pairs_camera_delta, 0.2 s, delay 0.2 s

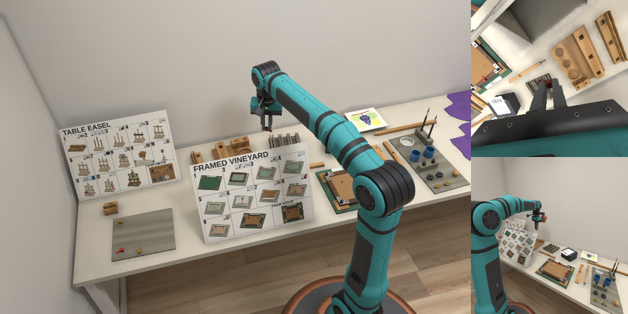R 116 -113 1476, 6 71 70, -99 -5 13, 13. Base. Camera 2008, -6 -71 -70

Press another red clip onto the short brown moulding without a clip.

position x=+138 y=+10 z=+15 rotation rx=-1.0 ry=-10.1 rz=-10.7 grip=-13 | base forward=+0 left=+0 turn_left=+0.0
